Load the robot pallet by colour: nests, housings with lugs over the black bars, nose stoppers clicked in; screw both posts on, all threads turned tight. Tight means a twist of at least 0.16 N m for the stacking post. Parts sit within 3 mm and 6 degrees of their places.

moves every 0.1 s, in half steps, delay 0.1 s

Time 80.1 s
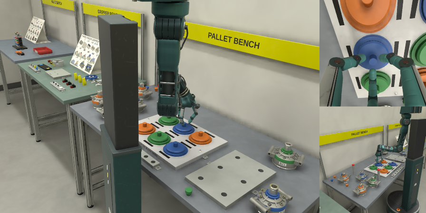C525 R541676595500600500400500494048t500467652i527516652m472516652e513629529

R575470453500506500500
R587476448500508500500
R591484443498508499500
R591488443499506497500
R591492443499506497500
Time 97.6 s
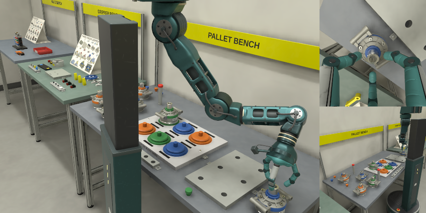C525 R607668455499600500564501577054t500465652i530517652m469518652e558612495

R500534500t500504500i496498500m504498500
R500526500t500504500i496498500m504498500
R500518500t500504500i496498500m504498500
R500512500t500504500i496498500m504498500
Rt500504500i496498500m504498500
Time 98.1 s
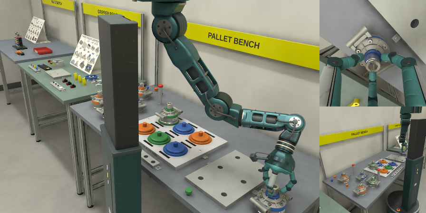C525 R607675455499600500564501577043t500470652i526515652m474515652e558612495

Rt500504500i496498500m504498500
Rt500504500i496498500m504498500
Rt500504500i496498500m504498500
Rt500504500i496498500m504498500
Rt500504500i496498500m504498500
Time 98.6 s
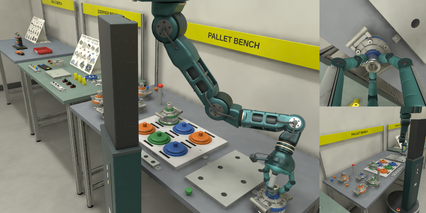C525 R607675455499600500564501577030t500477652i520512653m480511652e559612495

Rt500499500i501500500m504498500
Rt500505498i493496497m506496497
Rt500516492i479488488m520489488
Rt500522489i473484483m525486483
R500498500t500520490m524486485
R500490500i475485484
R500476500
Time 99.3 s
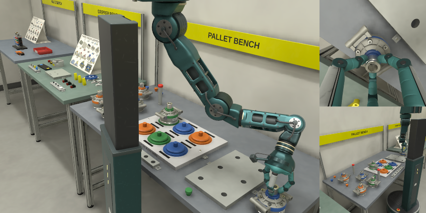C525 R607675455499600500564501577025t500479651i518511652m483510651e559612495

R500456500t500522489i472484482m526485483
R498442503t500525486i469482478m529483479
R493438512500492500500t500527485i466480475m532481476
R488444525500482500500
R480456539500474500500i467480475
